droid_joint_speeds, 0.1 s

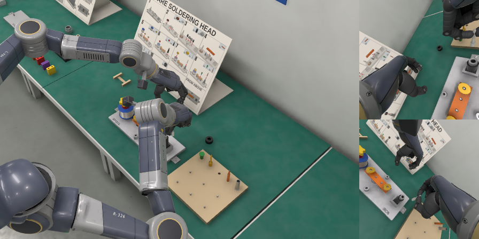R joints 42 69 -70 100 49 -77 33, 558 -137 132, 7 1 -100, 96 27 7, 0, tips 18 37 106, 19 52 108, 6 45 63, -10 43 56, -22 42 51. L joints 12 92 -98 58 89 -47 11, 650 -15 96, 0 0 -100, -80 60 0, 48, tips 15 -15 124, 24 -78 125, 6 -78 125, -10 -40 66, -21 -39 60. Torso joints 507. Base. Camera 10 -756 1097, 45 49 -74, 73 -68 0

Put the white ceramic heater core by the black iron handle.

[-0.17, -0.10, -0.11, 0.10, -0.28, -0.03, 0.29, 1.00, 0.000, 0.000, 0.000, 0.000, 0.000, 0.000, 0.000, 0.000, 0.000, 0.000, 0.000, 0.000, 0.000, 0.000, 0.000, 0.00, 0.00, 0.00, 0.00, 0.00, 0.00, 0.00, 0.49, 0.000, 0.000, 0.000, 0.000, 0.000, 0.000, 0.000, 0.000, 0.000, 0.000, 0.000, 0.000, 0.000, 0.000, 0.000, 0.000, 0.000, 0.000, 0.00]
